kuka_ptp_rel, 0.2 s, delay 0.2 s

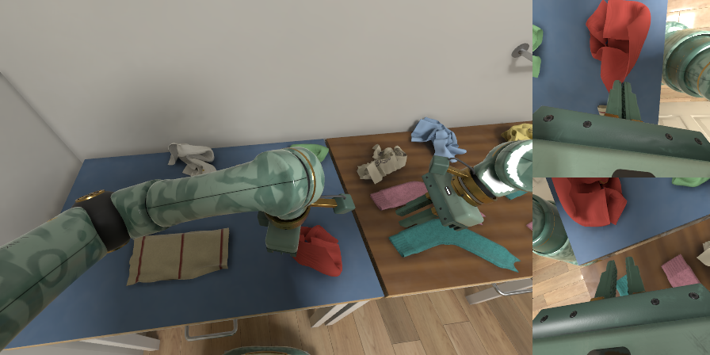R joints 45 75 -57 111 118 -73 -42, 394 -301 914, 4 48 -88, 100 -4 3, 16. L joints 58 6 -73 113 104 -138 43, 337 -41 938, 9 -8 -99, -97 20 -11, 2. Torso joints 354. Base. Head 0 52. Camera 136 0 1383, 62 0 -79, 0 -100 0

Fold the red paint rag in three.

R: PTP_REL {A1 -0.84, A2 -2.37, A3 1.05, A4 -4.44, A5 6.19, A6 -0.44, A7 -6.03}
L: PTP_REL {A1 4.63, A2 0.89, A3 1.68, A4 1.00, A5 3.46, A6 -0.50, A7 2.64}
L: GRIP(3.9)
SET_torso({t1 0.9})
